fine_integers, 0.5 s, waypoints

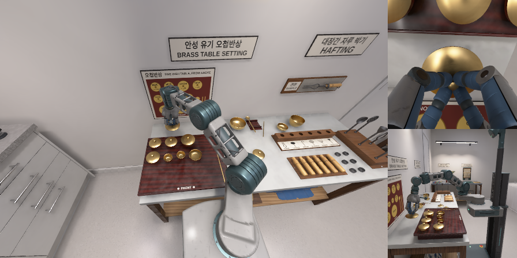R 685 244 164, 18 4 -98, 66 74 15, 10, tips 0 -13 157, 15 0 157, 0 15 158, -14 0 157. Base. Camera 20 156 781, 69 -6 -72, -9 -100 0
68462,24445,16372,10712,27810,1534,953,0,-1325,15728,1521,0,15714,0,1528,15766,-1364,0,15658,0,0,0

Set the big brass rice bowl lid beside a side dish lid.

59909,7468,20240,11510,27589,1422,0,0,129,14946,-688,0,14440,0,-784,14466,654,0,14425,9,0,0
